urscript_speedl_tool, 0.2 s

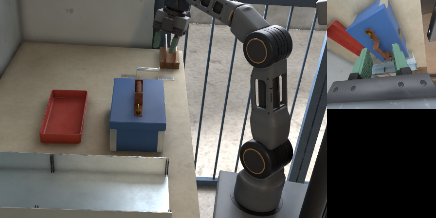R 41 592 1315, -21 96 -17, 94 15 -32, 41. Base. Camera 1648, 3 53 85, 100 -6 0

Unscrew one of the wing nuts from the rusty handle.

speedl(in_tool([-0.056, -0.139, 0.136, -0.58, 0.51, -1.38]), a=5)
rq_move(144)
set_base([0.000, 0.000, 0.00])
